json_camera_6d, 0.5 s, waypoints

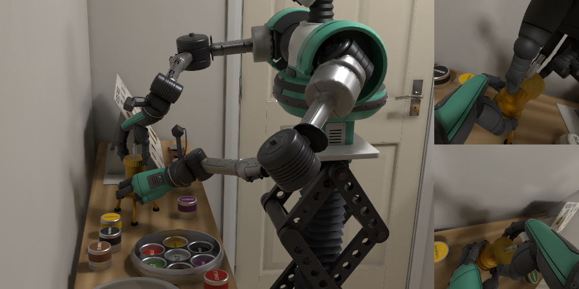R -213 34 1473, -2 96 29, -76 -20 62, 51, tips 10 13 124, 26 77 126, 7 80 125, -10 43 56, -22 42 51. L -210 117 1498, -38 33 86, 88 -17 45, 58, tips 14 -14 124, 24 -84 126, 6 -90 125, -10 -43 56, -22 -41 51. Base. Camera 633, 2 -96 -30
{"right": {"position": [-0.213, 0.034, 1.473], "rotation": [-0.649, 0.208, -0.731, -0.760, -0.201, 0.618], "gripper": 0.051, "thumb": [0.010, 0.013, 0.124], "index": [0.026, 0.077, 0.126], "middle": [0.007, 0.080, 0.125], "ring": [-0.010, 0.043, 0.056], "little": [-0.022, 0.042, 0.051]}, "left": {"position": [-0.210, 0.117, 1.498], "rotation": [-0.300, -0.927, 0.224, 0.876, -0.175, 0.450], "gripper": 0.058, "thumb": [0.014, -0.014, 0.124], "index": [0.024, -0.084, 0.126], "middle": [0.006, -0.090, 0.125], "ring": [-0.010, -0.043, 0.056], "little": [-0.022, -0.041, 0.051]}, "base": [0.000, 0.000, 0.000]}

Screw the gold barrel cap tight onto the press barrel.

{"right": {"position": [-0.211, 0.033, 1.474], "rotation": [-0.579, 0.231, -0.782, -0.815, -0.181, 0.550], "gripper": 0.038, "thumb": [0.014, 0.015, 0.124], "index": [0.025, 0.076, 0.126], "middle": [0.007, 0.078, 0.125], "ring": [-0.010, 0.043, 0.056], "little": [-0.022, 0.042, 0.051]}, "left": {"position": [-0.209, 0.119, 1.498], "rotation": [-0.306, -0.925, 0.223, 0.868, -0.176, 0.464], "gripper": 0.044, "thumb": [0.018, -0.045, 0.117], "index": [0.022, -0.068, 0.124], "middle": [0.006, -0.070, 0.122], "ring": [-0.010, -0.044, 0.055], "little": [-0.021, -0.041, 0.051]}, "base": [0.000, 0.000, 0.000]}
